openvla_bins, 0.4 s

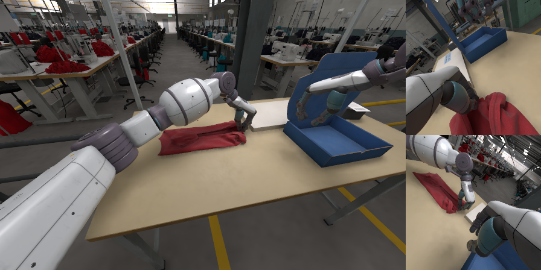R 375 -59 476, 0 77 64, -52 -55 66, 21, tips 21 37 153, 29 79 155, 6 79 154. L 194 -36 675, 1 78 63, -98 14 -15, 0, tips 21 -51 153, 30 -66 156, 5 -61 155. Base. Camera 431, 0 -77 -63

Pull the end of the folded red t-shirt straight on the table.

128 128 128 128 128 128 46 128 128 128 128 128 128 128 128 128 128 127 127 128 128 128 31 125 162 139 129 100 135 127 106 132 128 128 128
